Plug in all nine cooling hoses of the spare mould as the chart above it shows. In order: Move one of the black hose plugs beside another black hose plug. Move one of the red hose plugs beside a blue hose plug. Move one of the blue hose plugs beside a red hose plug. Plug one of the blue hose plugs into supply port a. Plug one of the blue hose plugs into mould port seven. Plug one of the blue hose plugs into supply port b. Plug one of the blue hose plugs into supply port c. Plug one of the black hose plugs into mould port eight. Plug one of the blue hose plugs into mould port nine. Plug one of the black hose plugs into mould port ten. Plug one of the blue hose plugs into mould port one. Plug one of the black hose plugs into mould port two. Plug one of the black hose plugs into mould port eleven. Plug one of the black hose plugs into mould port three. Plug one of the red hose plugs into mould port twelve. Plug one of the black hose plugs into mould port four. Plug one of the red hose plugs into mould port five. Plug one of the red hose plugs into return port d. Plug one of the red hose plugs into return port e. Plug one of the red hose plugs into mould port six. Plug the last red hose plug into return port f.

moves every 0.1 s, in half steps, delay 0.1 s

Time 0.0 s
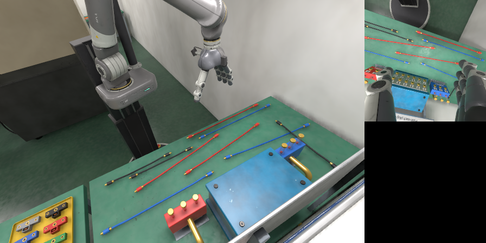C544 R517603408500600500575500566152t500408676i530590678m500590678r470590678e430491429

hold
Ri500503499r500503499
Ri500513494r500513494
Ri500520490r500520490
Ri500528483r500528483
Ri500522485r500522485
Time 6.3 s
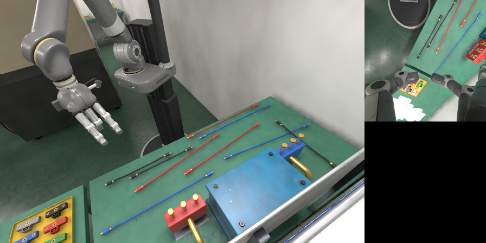C544 R400603366497600496581500441026t500474658i530625657m500523660r470622659e403491457

B482500500
B493500502
B499500508
B501500518
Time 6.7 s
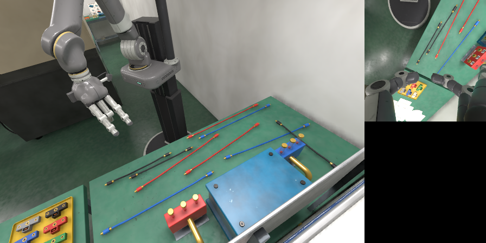C544 R406603373497600496581500441026t500474658i530625657m500523660r470622659e408490465

B501500529
R504500501 B500500540
B500500550
B500500558
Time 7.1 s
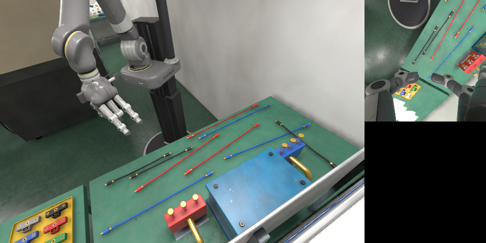C544 R415603372498600496585500447026t500474658i530625657m500523660r470622659e412491463

B500500564
R503498501 B500500569
B500500573
B500500576
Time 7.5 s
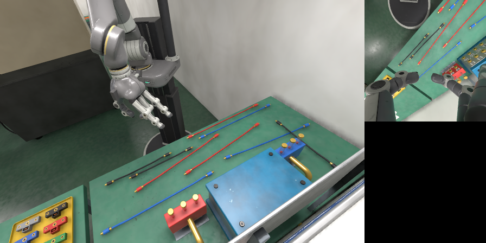C544 R444603372499600495594500466026t500474658i530625657m500523660r470622659e421491461

B500500577
B500500575
B500500571
B500500567
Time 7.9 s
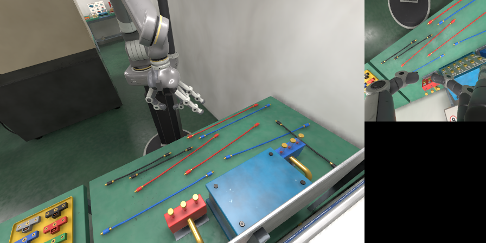C544 R476603380499600495599500489026t500474658i530625657m500523660r470622659e432491461

B500500561
B500500554
R497500499 B500500545
B500500535
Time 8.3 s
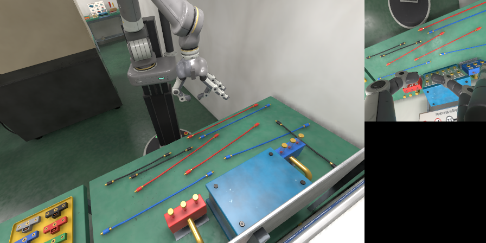C544 R499603392500600495600500508026t500474658i530625657m500523660r470622659e441491463

B500500524
R497500499 B500500513
hold
R497500499
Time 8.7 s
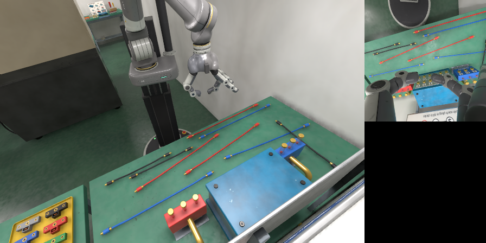C544 R508603398501600495599500516026t500474658i530625657m500523660r470622659e444491464

hold
hold
hold
R500502500
R500508500e500508500
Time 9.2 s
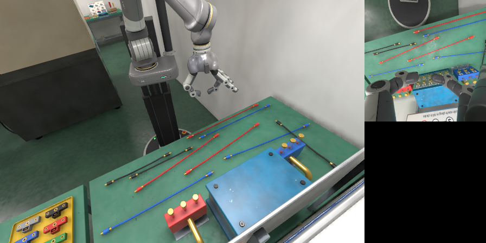C544 R508603398501600495599500516026t500474658i530625657m500523660r470622659e444491464

R500518500e500518500
R500526500e500528500
R500534500e500536500
R498542501e500540500
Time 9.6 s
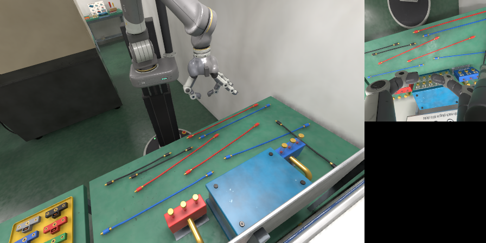C544 R508607398501600495599500516026t500474658i530625657m500523660r470622659e444494464

R498550501e501542497
R500548500e501542497
R502542499e500542500
R501542502e500542500
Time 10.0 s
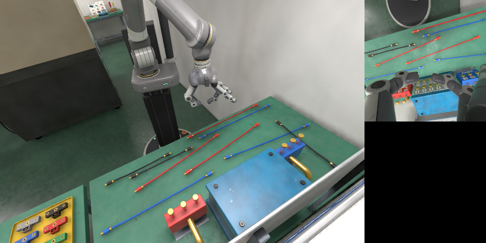C544 R507617398501600495599500516026t500474658i530625657m500523660r470622659e445504463

R501542502e500540500
R500538500e500538500
R500536500e501538502
R498538501e500540500
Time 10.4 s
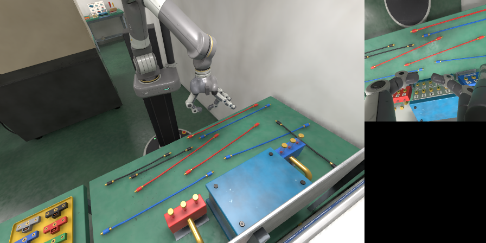C544 R508627398501600495599500516026t500474658i530625657m500523660r470622659e445513463

R500540500e499540498
R499540498e500540500
R500540500e500540500
R500538500e499540503
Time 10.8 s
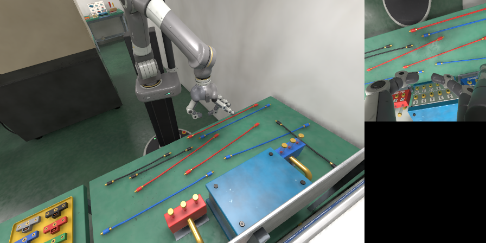C544 R508635398501600495599500516026t500474658i530625657m500523660r470622659e445522463

R498538501e501540502
R498538501e500540500
R500538500e500540500
R499540498e500540500
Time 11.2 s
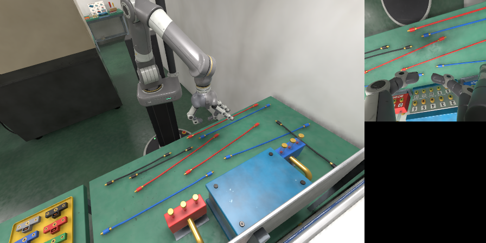C544 R508644398501600495599500516026t500474658i530625657m500523660r470622659e445531463

R500542500e499540498
R500540500e500540500
R500538500e501540502
R500538500e499540503
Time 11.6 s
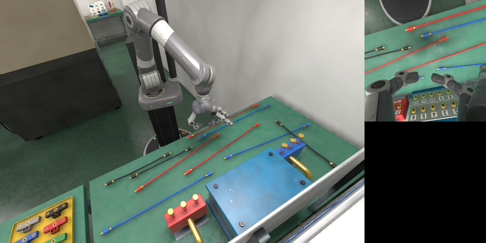C544 R508653398501600495599500516026t500474658i530625657m500523660r470622659e445540463

R500536500e499540503
R500528500e497538505
R500518500e497526505
R500508500
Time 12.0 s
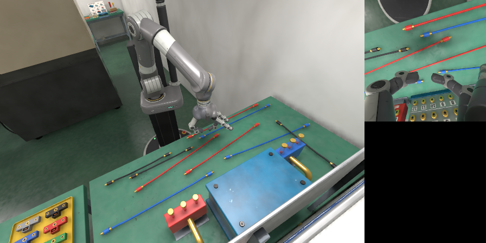C544 R508661398501600495599500516026t500474658i530625657m500523660r470622659e444548464

hold
hold
hold
hold
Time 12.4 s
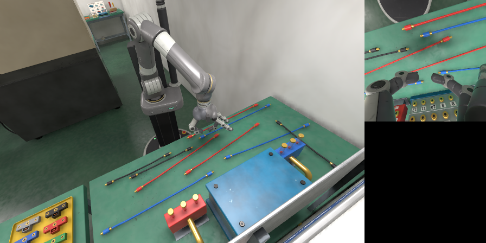C544 R508663398501600495599500516026t500474658i530625657m500523660r470622659e444550464

R524506509497498499500
R550512518496496499500
R576518526492496501500
R592522532489494499500
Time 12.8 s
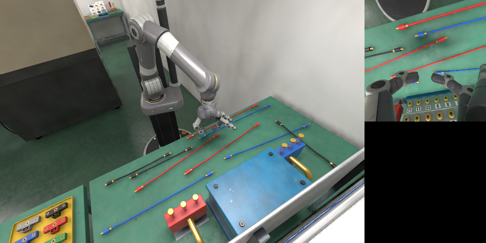C544 R515664401501600493598500518026t500474658i530625657m500523660r470622659e446550463

R601524535489492497500
R606526536488492495500
R608526537488492495500
R609526539488492495500
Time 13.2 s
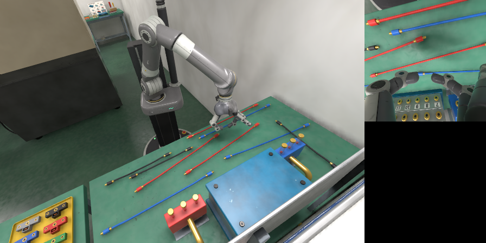C544 R535669407503599486597500522026t500474658i530625657m500523660r470622659e457554459

R609526539488492495500
R608526537488492495500
R608526537488492495500
R608526537488492495500
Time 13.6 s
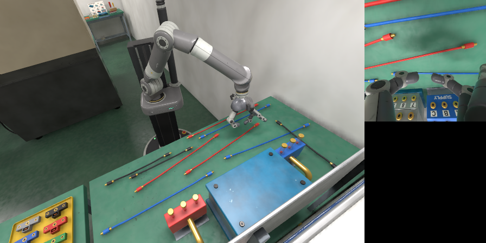C544 R563676416506597477596501528026t500474658i530625657m500523660r470622659e472562458

R608526537488492495500
R610526536488492495500
R610526535489492493500
R608526535489492493500
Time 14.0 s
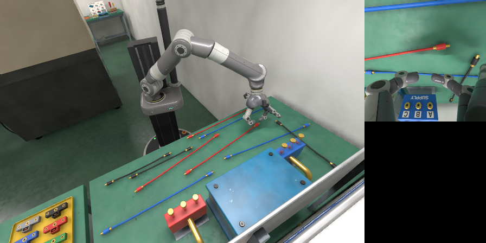C544 R587681425510595469594501534026t500474658i530625657m500523660r470622659e490573460

R606526536487492493500
R606526538487492493500
R601524533489492493500
R588520527490492495500
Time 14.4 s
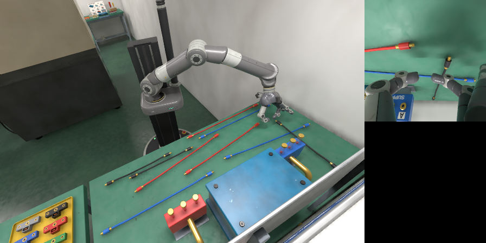C544 R611687433515592463592501539026t500474658i530625657m500523660r470622659e506588466

R562514518492496496500
R539508511494496495500
R521504506
R509502503
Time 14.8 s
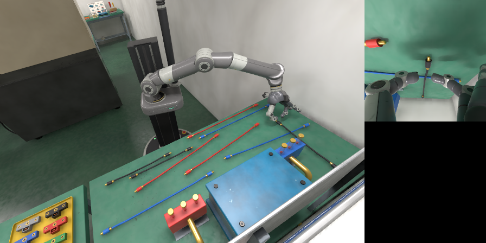C544 R623690437518589459591501542026t500474658i530625657m500523660r470622659e515602472

R505500503
R502500499
hold
R500500500
